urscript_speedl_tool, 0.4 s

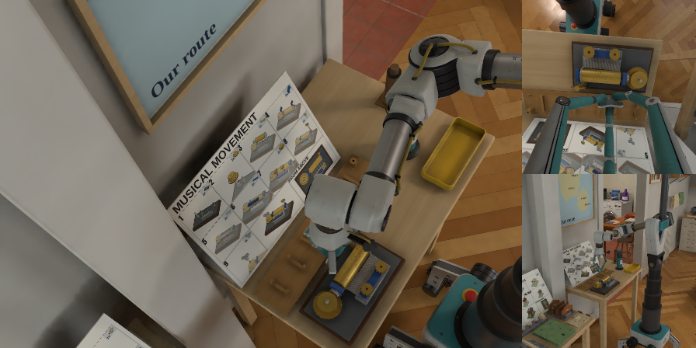R 13 1201 414, 1 100 0, -88 1 -48, 11, tips 0 -10 198, 12 6 199, -10 6 199. Base. Camera 2134, -10 88 46, 99 12 0

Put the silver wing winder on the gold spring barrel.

speedl(in_tool([0.106, 0.090, 0.061, -0.01, 0.00, 0.14]), a=5)
rq_move(255)
set_thumb([0.000, 0.000, 0.000])
set_index([-0.002, 0.002, -0.002])
set_middle([0.002, 0.003, 0.000])
set_base([0.000, 0.000, 0.000])
